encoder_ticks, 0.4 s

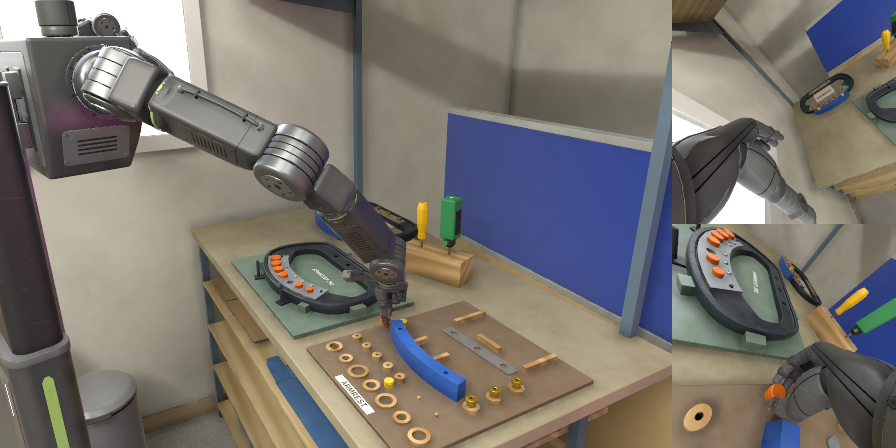R joints 55 57 -104 60 -21 23 89, 494 -401 43, 0 0 -100, 79 61 0, 15, tips 12 23 104, 20 50 106, 5 52 105, -8 34 48, -18 34 44. L joints -67 79 95 128 87 -81 27, 383 400 488, 0 0 -100, -100 0 0, 81, tips 13 10 103, 18 -89 104, 3 -90 105, -11 -90 102, -24 -88 86. Torso joints 889. Base. Camera -247 -1087 609, 62 71 -33, 74 -67 -2
2671,2694,861,2725,1809,2306,3065,15,12,23,104,20,50,106,5,52,105,-8,34,48,-18,34,44,1284,2942,3129,3502,3033,1128,2354,81,13,10,103,18,-89,104,3,-90,105,-11,-90,102,-24,-88,86,889,0,0,2048

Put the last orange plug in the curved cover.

2959,2747,564,3010,1679,2137,3328,0,13,34,101,19,45,104,6,49,103,-8,34,48,-18,34,44,1284,2942,3128,3501,3033,1128,2353,81,13,10,103,18,-89,104,3,-90,105,-11,-90,102,-24,-88,86,889,0,0,2048
